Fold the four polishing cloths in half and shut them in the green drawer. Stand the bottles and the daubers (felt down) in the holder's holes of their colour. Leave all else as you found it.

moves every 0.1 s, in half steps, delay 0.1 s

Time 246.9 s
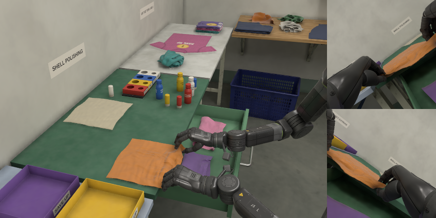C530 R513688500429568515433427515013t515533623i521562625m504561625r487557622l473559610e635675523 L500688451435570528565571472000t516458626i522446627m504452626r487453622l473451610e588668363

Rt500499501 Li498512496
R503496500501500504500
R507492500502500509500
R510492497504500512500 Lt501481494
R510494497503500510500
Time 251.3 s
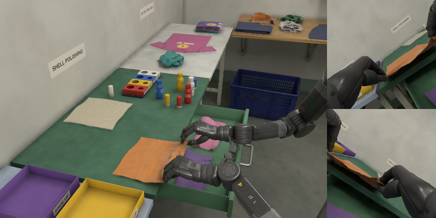C530 R518678499430570515432429515000t516543623i521556626m504554625r487550622l472552610e637675525 L502678451442577526571564469000t516458626i521447627m504452626r487453622l473451610e580662359

R503464498497500490500i500492497 L504464499497500492500e471476492
R503466498497500490500 L504466502496500491500
R503464500496500488500 L504464502494500492500
R504466502498500487500 L504464502497500492500
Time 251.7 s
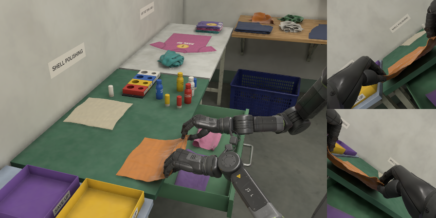C530 R519672499436575514426434516000t516543623i521556625m504553625r487550622l472552610e633673528 L502672451446581524574559467000t516458626i521446627m504452626r487453622l473451610e575658358

R504472502498500491500 L504470502498500494500
R503484500499500496500
hold
hold
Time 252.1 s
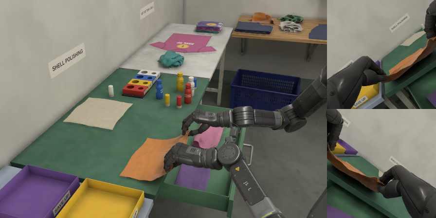C530 R519669499439578513424438517000t516543623i521556625m504553625r487550622l472552610e631672529 L503668451448582523575557467000t516458626i521446627m504452626r487453622l473451610e573656358

hold
R503486500499500496500 L503486500498500497500
R504472502498500491500e478486511 L504472502496500495500
R502462503497500490500e472482513 L505462504497500492500
R504464505499500488500 L505464504496500491500
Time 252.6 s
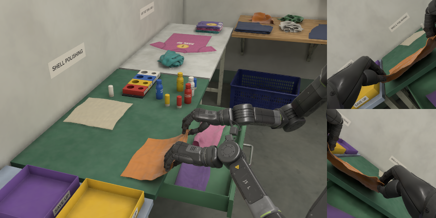C530 R519666499442580513421441517000t516543623i521556625m504553625r487550622l472552610e627670530 L503665451450584522577555466000t516458626i521446627m504452626r487453622l473451610e571654359

R504466505499500488500 L504466505496500491500
R504464505498500487500 L504464505496500491500
R502464503496500488500 L505464506497500492500
R502462503497500490500 L506464505497500492500
